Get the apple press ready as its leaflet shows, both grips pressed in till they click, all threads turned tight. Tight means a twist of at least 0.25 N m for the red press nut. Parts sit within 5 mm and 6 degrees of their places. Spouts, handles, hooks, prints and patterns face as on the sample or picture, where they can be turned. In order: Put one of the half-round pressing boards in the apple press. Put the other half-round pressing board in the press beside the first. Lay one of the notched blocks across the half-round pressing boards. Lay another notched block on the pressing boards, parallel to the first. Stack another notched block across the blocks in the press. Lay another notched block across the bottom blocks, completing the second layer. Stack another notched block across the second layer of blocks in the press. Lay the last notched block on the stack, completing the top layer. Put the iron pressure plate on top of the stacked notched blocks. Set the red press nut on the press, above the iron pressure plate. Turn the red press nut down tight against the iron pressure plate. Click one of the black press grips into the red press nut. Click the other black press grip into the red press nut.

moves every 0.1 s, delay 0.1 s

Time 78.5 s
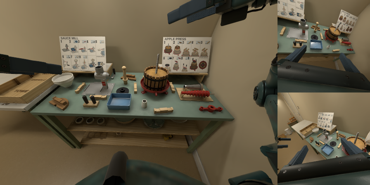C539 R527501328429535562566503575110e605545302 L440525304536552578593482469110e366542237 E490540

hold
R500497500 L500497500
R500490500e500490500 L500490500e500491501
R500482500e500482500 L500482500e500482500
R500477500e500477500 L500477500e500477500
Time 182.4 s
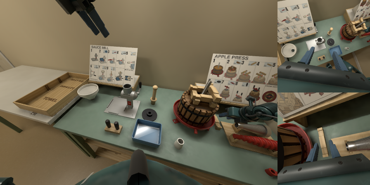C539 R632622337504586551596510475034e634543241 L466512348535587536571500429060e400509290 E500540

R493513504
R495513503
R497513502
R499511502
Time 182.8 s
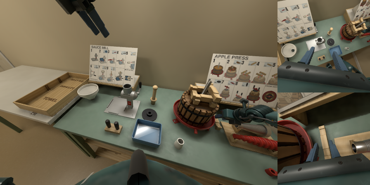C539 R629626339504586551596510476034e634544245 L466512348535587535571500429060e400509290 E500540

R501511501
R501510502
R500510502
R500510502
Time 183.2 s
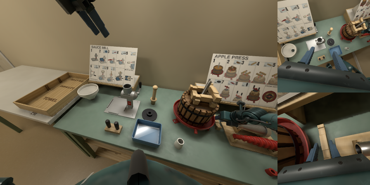C539 R629632340504586551596510476034e633545248 L466512348535587536571500429060e400509290 E500540

R501510501
R501506501
hold
hold
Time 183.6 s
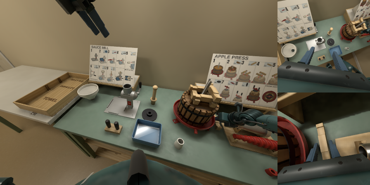C539 R629636340504586551596510476034e633546250 L466512348535587535571500429060e400509290 E500540

R500500499500500500466
hold
R500500500
hold
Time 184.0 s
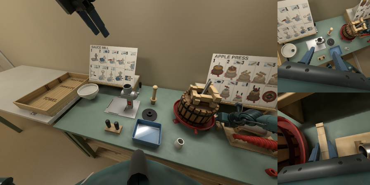C539 R629636340504586551596510476024e633546250 L466512348535587535571500429060e400509290 E500540

hold
hold
R500491500
R500482500
R499470500
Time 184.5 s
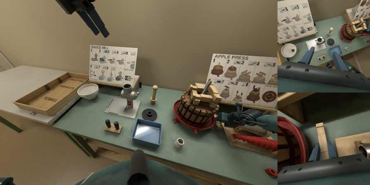C539 R629636340504586551596510476023e633546249 L466512348535587535571500429060e400509290 E500540

R498462500
R498454499
R497449498
R495444498499500499500
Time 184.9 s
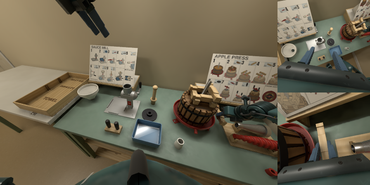C539 R629620340504586551596510476023e634543242 L466512348535587535571500429060e400509290 E500540

R493444496
R491443495500500498500
R488444493
R483446491499500499500
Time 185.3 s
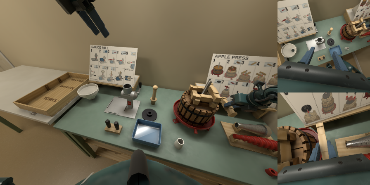C539 R627599338505586550597509475023e635541236 L466512348535587535571500429060e400509290 E500540

R478448489499500499500
R473453487
R467459484500500498500
R460466481
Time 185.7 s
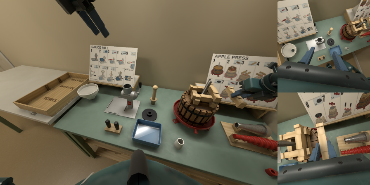C539 R617574333507586550597506475023e635540234 L466512348535587535571500429060e400509290 E500540

R454474480499500499500
R449484480499500499500
R446494482499500498500
R446504489e496489530 Le500501500
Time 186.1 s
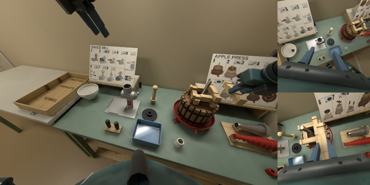C539 R599562325510586550597504475023e634538238 L466512348535587535571500429060e400509290 E500540

R446512499500500499500e492485539
R459516519500500499500
R472519536499500499500
R489516545
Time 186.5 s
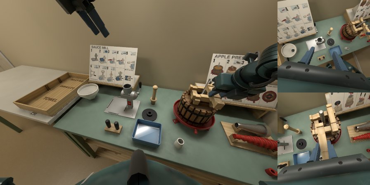C539 R578566325512586549597501475023e632533254 L466512348535587536571500429060e400509290 E500540

R501511545
R508506538
R509504531501500499500
R508503524
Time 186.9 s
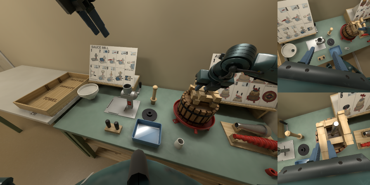C539 R576571342512587548597500474023e626532267 L466512348535587536571500429060e400509290 E500540

R506502518
R504500511
hold
hold
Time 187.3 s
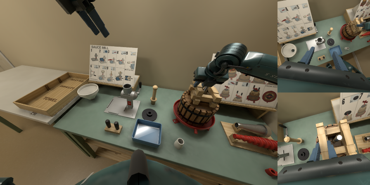C539 R579572350513586549597500475023e625533270 L466512348535587535571500429060e400509290 E500540

hold
R503502499499499500500
R504504498498499499500
R504504499
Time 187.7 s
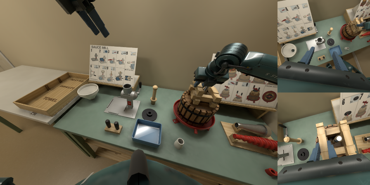C539 R579572350513587548597499475023e625533270 L466512348535587535571500429060e400509290 E500540

R502504500499499499500
R501506500
R500508499500500500500
R500510499
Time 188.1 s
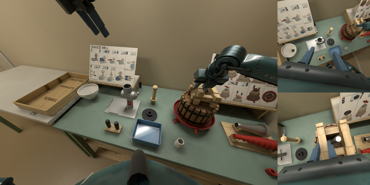C539 R580574350514587547597498476023e625534270 L466512348535587535571500429060e400509290 E500540

R499509500
R500506500
hold
hold
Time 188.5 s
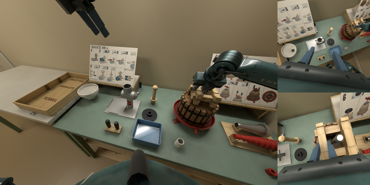C539 R580577350513587547597498476023e625535269 L466512348535587535571500429060e400509290 E500540

hold
R500500500500500500510
R500500500500500500508
hold
hold
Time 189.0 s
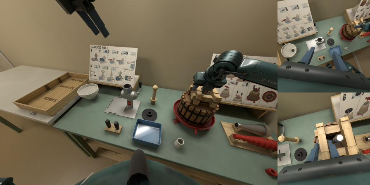C539 R580577350513587548597498476032e625535269 L466512348535587535571500429060e400509290 E500540

R499496498
R498489495e500492498
R498482493e501492497
R497479491e500493498
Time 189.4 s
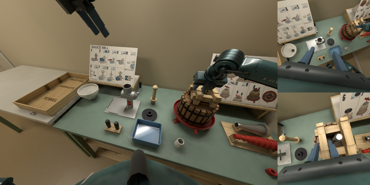C539 R580575349514587547597498476031e625533269 L466512348535587535571500429060e400509290 E500540

R493480491
R484480492
R472487496500501500535
R460501500500502500500
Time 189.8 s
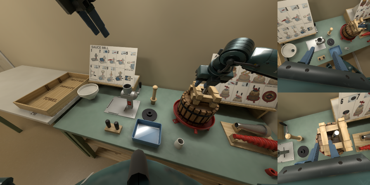C539 R576567345513587548597498476031e625531269 L466512348535587535571500429060e400509290 E500540

R454516504500503500500
R453526507500504500500e473501536
R455533508500504500500e469504536
R458537508501504500500e470509532
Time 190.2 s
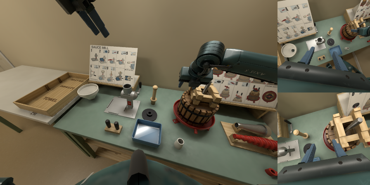C539 R558572346515587547596498472060e615529283 L466512348535587535571500429060e400509290 E500540

R460542508501504501500e468513530
R462543508501504501500
R465545507500503500500
R466546507500503500500
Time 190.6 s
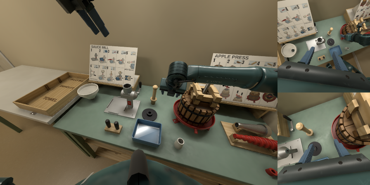C539 R543586349517587547594499467066e602534296 L466511348535587535571500429060e400509290 E500540

R469547507501504501500
R470548506501504501500
R472548506501503500500
R476545506500502500500
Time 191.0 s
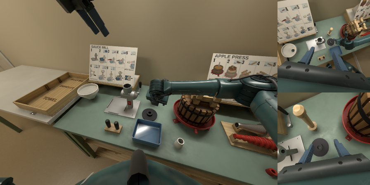C539 R528608352520587546592500461066e587545304 L466511347535587535571500429060e400509290 E500540

R482539504
R488529502500501501500e483514502
R493518501
R497507501501500500500
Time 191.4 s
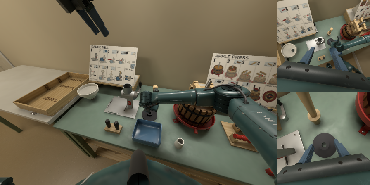C539 R519625354521587545591499458066e576555307 L466512347535587535571500429060e400509290 E500540

hold
hold
hold
hold
R501506501
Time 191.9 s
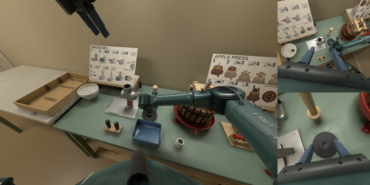C539 R519627354521586546591500458066e575556307 L466512348535587535571500429060e400509290 E500540

R501514502
R501518502
R501516503
R501514502
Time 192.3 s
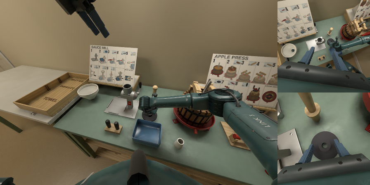C539 R519633355521586546591500458066e574558306 L466512348535587535571500429060e400509290 E500540

R501512502
R500507501
hold
hold
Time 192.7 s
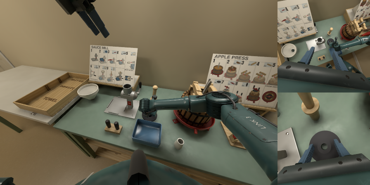C539 R519637356521587546591500458066e573561306 L466512348535587535571500429060e400509290 E500540

R500500500500500500460
R500500500500500500460
R500500500500500500460
R500500500500500500460
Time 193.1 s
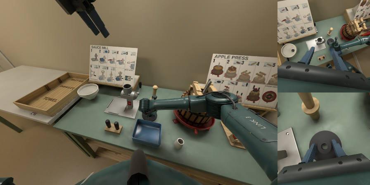C539 R519637356521586546591500458049e573561306 L466512348535587535571500429060e400509290 E500540

R500500500500500500460
R500499500500500500490
R500499500500500500490
R500499500500500500490
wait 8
R500491500
R500482500
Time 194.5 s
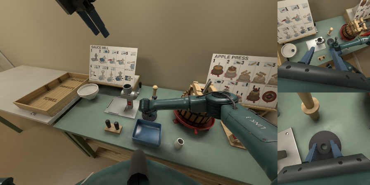C539 R519637356521586546591500458041e573561306 L466512348535587535571500429060e400509290 E500540

R500472501
R501465499
R505457499
R510452499e517472500
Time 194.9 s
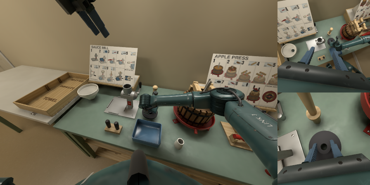C539 R520627356521587545591500458041e576556306 L466512348535587535571500429060e400509290 E500540

R514448499e520470498
R518447498e523470495
R521447498e524472493
R524447498e525474490
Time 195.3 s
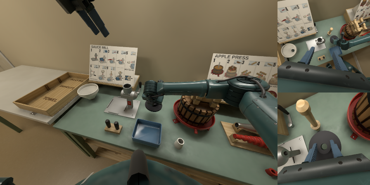C539 R524609355521587545591500459041e584544305 L466512348535587535571500429060e400509290 E500540

R526449498e525475488
R528451498e527476485
R531451498e527479483
R532453497500500500500e527481481
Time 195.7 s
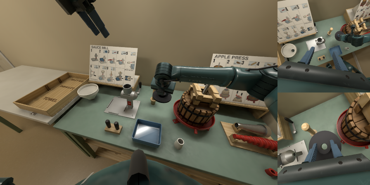C539 R536586354521587545591500459041e595534300 L466512348535587535571500429060e400509290 E500540

R535454497e526480479
R537457497
R538460496
R541462496
